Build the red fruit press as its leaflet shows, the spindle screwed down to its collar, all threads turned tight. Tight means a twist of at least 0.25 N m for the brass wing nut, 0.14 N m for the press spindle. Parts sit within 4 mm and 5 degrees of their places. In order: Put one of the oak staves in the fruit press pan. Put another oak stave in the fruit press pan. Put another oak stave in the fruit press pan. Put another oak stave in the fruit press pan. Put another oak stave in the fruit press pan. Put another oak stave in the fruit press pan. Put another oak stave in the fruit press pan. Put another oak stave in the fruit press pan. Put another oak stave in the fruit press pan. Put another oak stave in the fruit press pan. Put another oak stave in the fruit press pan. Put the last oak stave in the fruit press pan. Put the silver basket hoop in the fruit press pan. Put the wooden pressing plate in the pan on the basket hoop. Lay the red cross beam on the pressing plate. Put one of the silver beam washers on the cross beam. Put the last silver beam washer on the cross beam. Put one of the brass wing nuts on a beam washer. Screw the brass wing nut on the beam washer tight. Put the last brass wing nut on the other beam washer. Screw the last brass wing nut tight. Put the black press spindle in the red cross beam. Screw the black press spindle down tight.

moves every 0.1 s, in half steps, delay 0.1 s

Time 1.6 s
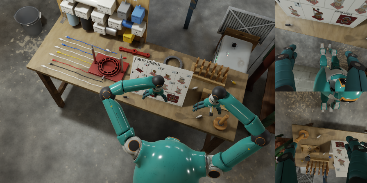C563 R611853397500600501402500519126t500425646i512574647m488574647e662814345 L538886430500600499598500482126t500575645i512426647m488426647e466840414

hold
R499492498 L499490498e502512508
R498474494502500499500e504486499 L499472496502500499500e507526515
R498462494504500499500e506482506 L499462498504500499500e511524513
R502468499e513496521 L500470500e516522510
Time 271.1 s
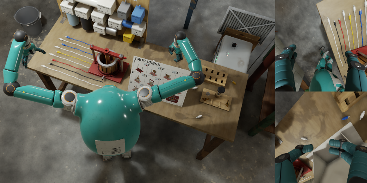C563 R580894516497600501550503413036t500473629i512526630m488526631e598841444 L342864488500600501572499570126t500575645i512426647m488426647e329838422

R590530493500548500500
R588530493502548498500
R587530487502550498500
R584530479500548498500
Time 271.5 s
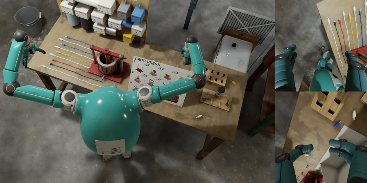C563 R602901513498600503509503400036t500473629i512526630m488526631e599842437 L342864488500600501572499570126t500575645i512426647m488426647e329838422

R581530470500548498500
R578530460502550498500
R571530449502550498500
R564530441500548500500e502496458
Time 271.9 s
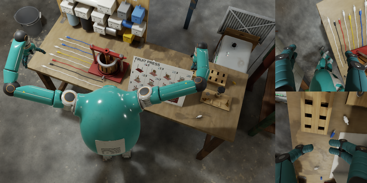C563 R618907506500600504477504403036t500473629i512526630m488526631e600841433 L342864488500600501572499570126t500575645i512426647m488426647e329838422

R560530434500548500500e501500454
R555528430500550498500
R549530425500550498500
R547530423500548498500
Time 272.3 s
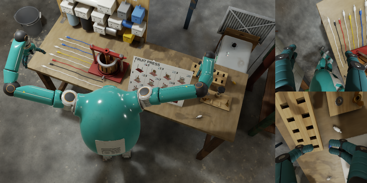C563 R630914491502600504442504418036t500473629i512526630m488526631e600841423 L342864488500600501572500570126t500575645i512426647m488426647e329838422

R542532421500548498500
R540534422500548500500
R537536426500546500500e497498466
R531538433498544500500e497502474
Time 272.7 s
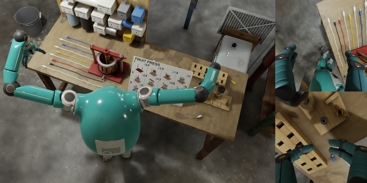C563 R640921474504600503417505444036t500473629i512526630m488526631e599838414 L342864488500600501572499570126t500575645i512426647m488426647e329838422

R520536456498532498500
R510534477500520498500
R501520494
R500506498500502500500
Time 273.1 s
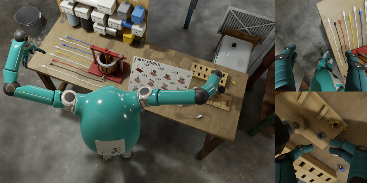C563 R644928465505600502407506463036t500473629i512526630m488526631e599838411 L342864488500600501572499570126t500575645i512426647m488426647e329838422

hold
hold
R506522495
R511544489
R509548489
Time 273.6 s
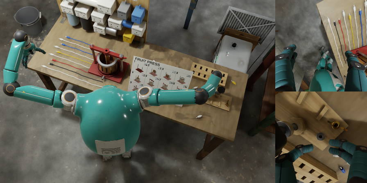C563 R644930465505600502407505463036t500473629i512526630m488526631e599839412 L341864488500600501572499570126t500575645i512426647m488426647e329838422

R503540494
R502522498
hold
R500504500i500501501
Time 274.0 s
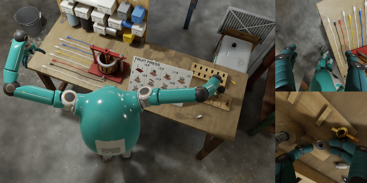C563 R645938463505600502407505463036t500473629i512526630m488526630e600840416 L342864488500600501572499570126t500575645i512426647m488426647e329838422

Rt500506500i500497501m500496500
Ri500496501m500495501
Ri500496501
Ri500496501m500496501
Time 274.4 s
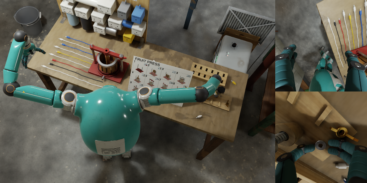C563 R645938463505600502407505463027t500478629i512522630m488522630e600840416 L341864488500600501572499570126t500575645i512426647m488426647e329838422

Rt500501500i500496500m500495500
Rt500502500i500496500
Rt500503500i500496501m500495501
Rt500503500i500496501m500496501
Rt500503500i500496501m500496501
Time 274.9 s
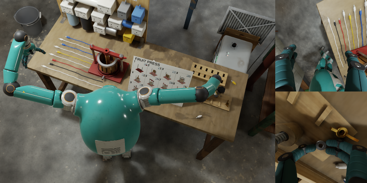C563 R645938463505600502407505463020t500481630i512518630m488517630e600840416 L341864488500600501572499570126t500575645i512426647m488426647e329838422

Rt500504500i500496501m500495501
Rt500500499i500499500m500499500
Rt500502498i500499499m500498499
hold
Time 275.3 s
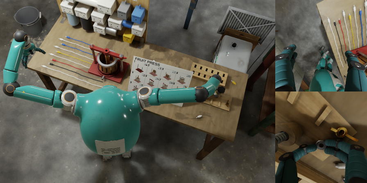C563 R645938463505600502407505463018t500481631i512517631m488515631e600840416 L341864488500600501572499570126t500575645i512426647m488426647e329838422

Rt500504498i500497499m500497499
hold
hold
R500488502
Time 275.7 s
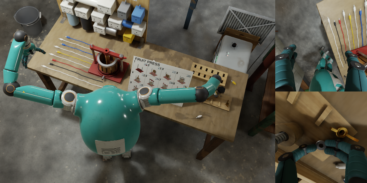C563 R645938463505600502407505463018t500481630i512516630m488515630e600840416 L341864488500600501572499570126t500575645i512426647m488426647e329838422

R499474506
R493466513
R486464525
R475462551
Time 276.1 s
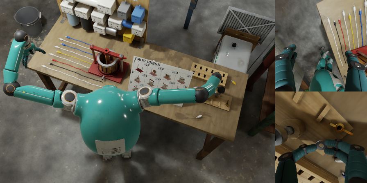C563 R644932466505600502407506463018t500481630i512516630m488515631e599839414 L342864488500600501572499570126t500575645i512426647m488426647e329838422

R463464574500498500500e504506522
R456466587498496500500e507512533
R453468591500496500500
R449468588500496500500
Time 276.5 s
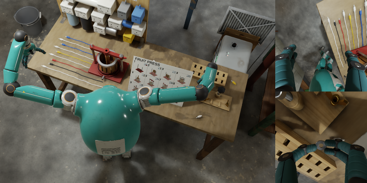C563 R636925482505600502408505462018t500481630i512516630m488515631e600840418 L342863488500600501572499570126t500575645i512426647m488426647e329838422

R444470584
R442468582500496500500
R438468579
R431468575500496500500
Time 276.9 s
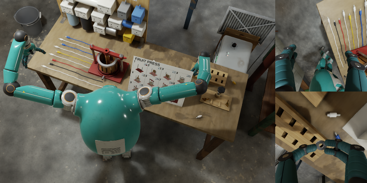C563 R622917502505600502409505459018t500481630i512516630m488515631e600842431 L342864488500600501572500570126t500575645i512426647m488426647e329838422

R426466568500496500500
R419464558500496500500
R415464551502496500500
R410464543500496500500
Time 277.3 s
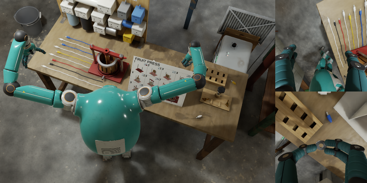C563 R604910516505600503410506457018t500481630i512516630m488515631e599843440 L342864488500600501572500570126t500575645i512426647m488426647e329838422

R407464535500496500500
R405464530500496500500
R404464524500496500500
R403464520500496500500e482488540
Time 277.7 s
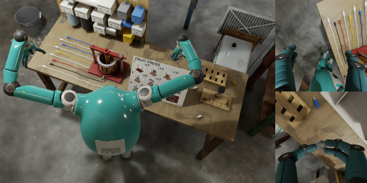C563 R583902523505600503411506454018t500481630i512516630m488515631e597843449 L342864488500600501572500570126t500575645i512426647m488426647e329838422

R401464518500496500500e480488544
R403462518500496500500
R405464518
R403462520500496500500
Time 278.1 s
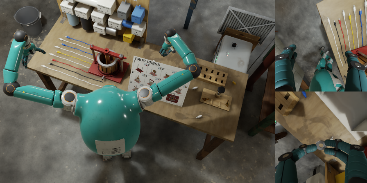C563 R561893527505600503412506452018t500481630i512516630m488515631e592841459 L342864488500600501572500570126t500575645i512426647m488426647e329838422

R402464520500496500500
R401466516500496500500
R401470514e453480555
R399472512500496500500
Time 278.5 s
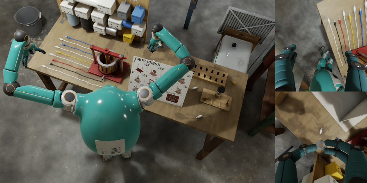C563 R539886531506600503414507450018t500481630i512516630m488515631e583838472 L342864488500600501572500570126t500575645i512426647m488426647e329838422

R399472510500496500500
R398472508500496502500
R398476506500496502500
R396478504500496500500
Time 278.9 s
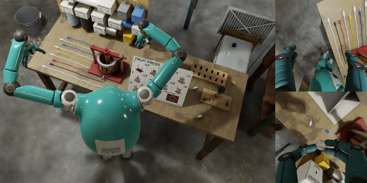C563 R519881532505600504415506447018t500481630i512516630m488515631e573836480 L342864488500600501572500570126t500575645i512426647m488426647e329838422

R396480502500496500500
R396480502
R398480500502496500500
R396482500
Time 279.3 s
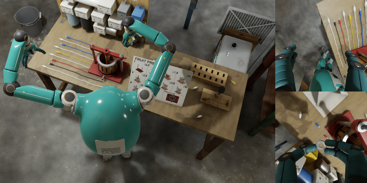C563 R496876533505600504417506445018t500481630i512516630m488515631e557833490 L342864488500600501572500570126t500575645i512426647m488426647e329838422

R396482500500496500500
R396482500500496500500
R396482500
R395486498502496502500
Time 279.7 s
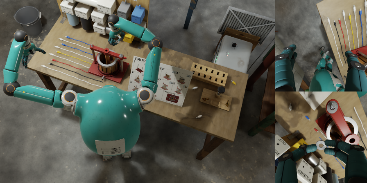C563 R470871533506600504418507443018t500481630i512516630m488515631e531829497 L342864488500600501572500570126t500575645i512426647m488426647e329838422

R395486498
R393486499500496500500
R393490499500496500500
R397492498502496500500
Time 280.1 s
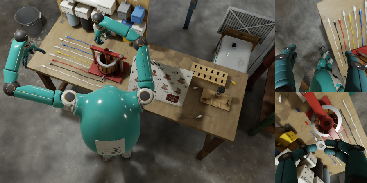C563 R447869532505600504420506440017t500481630i512516630m488515631e507829495 L342864488500600501572500570126t500575645i512426647m488426647e329838422

R405496499
R430506499502498502500
R456514498502498502500
R482510502
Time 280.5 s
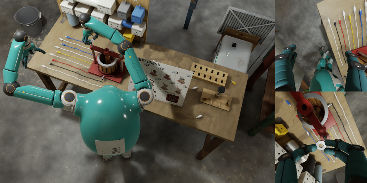C563 R432869532505600504421507439017t500481630i512516630m488515631e490830490 L341864488500600501572499570126t500575645i512426647m488426647e329838422

hold
hold
R500500500
R500502500
R500512496498500500500
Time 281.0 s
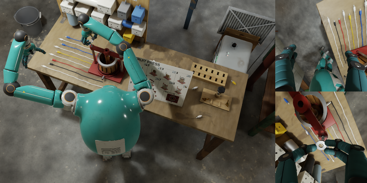C563 R430870532505600505421507439017t500481630i512516630m488515631e487831489 L342864488500600501572499570126t500575645i512426647m488426647e329838422

R499522494498500502500
R501524494498500502500
R501520494498500502500
R500516496
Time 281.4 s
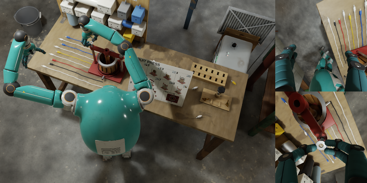C563 R430874531504600504421506439017t500481630i512516630m488515631e491833491 L342864488500600501572499570126t500575645i512426647m488426647e329838422

R500512500498500500500
R500510500
R500508500
R500504500
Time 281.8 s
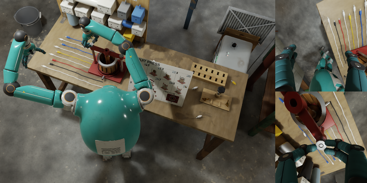C563 R430877531504600503421505439017t500481630i512516630m488515631e491834492 L342864488500600501572499570126t500575645i512426647m488426647e329838422

hold
hold
R500508500
R500518500
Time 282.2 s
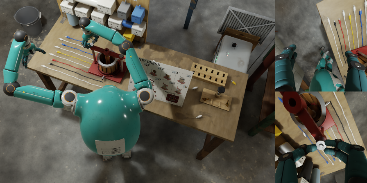C563 R430877531504600503421505439017t500481630i512516630m488515631e491834492 L342864488500600501572499570126t500575645i512426647m488426647e329838422

R500520502
R500516502
R498510500
hold
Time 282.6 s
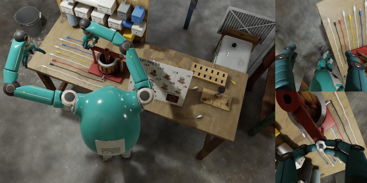C563 R430881531504600503421505439017t500481630i512516630m488515631e492836493 L342864488500600501572499570126t500575645i512426647m488426647e329838422

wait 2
Rt500502499i500499500m500499500
Rt500499500i500499500m500499500
Rt500498500i500502500m500502500
Rt500497500i500503500m500503500
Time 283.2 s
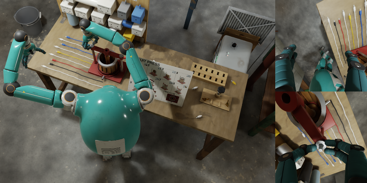C563 R430882531504600503421505439018t500481630i512516631m488515631e492836493 L342864488500600501572499570126t500575645i512426647m488426647e329838422

Rt500496500i500505500m500505500
Rt500492500i500509500m500510500
Rt500494500i500507500m500509500
hold
